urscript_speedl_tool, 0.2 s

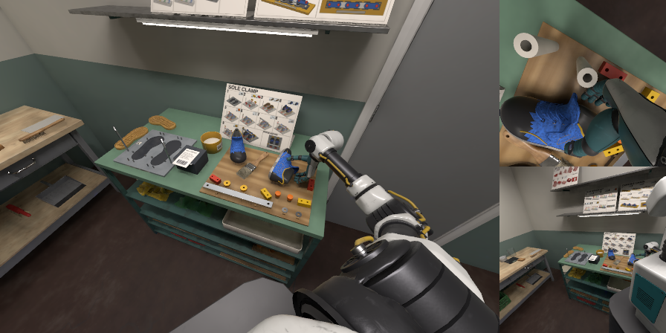R 199 597 581, -72 56 41, 48 83 -28, 81, tips 15 -1 124, 21 94 125, 4 97 125, -12 98 122, -28 100 105. Base. Head -30 45. Camera 670, 0 71 70, 100 0 0

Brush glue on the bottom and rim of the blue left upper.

speedl(in_tool([-0.009, 0.049, 0.022, 0.20, -0.01, 0.01]), a=5)
rq_move(76)
set_thumb([0.000, 0.000, 0.000])
set_index([0.000, 0.005, 0.001])
set_middle([0.000, -0.034, 0.000])
set_ring([0.000, -0.036, 0.000])
set_little([0.005, -0.021, 0.007])
set_base([0.000, 0.000, 0.00])
set_head([0.00, 0.00])
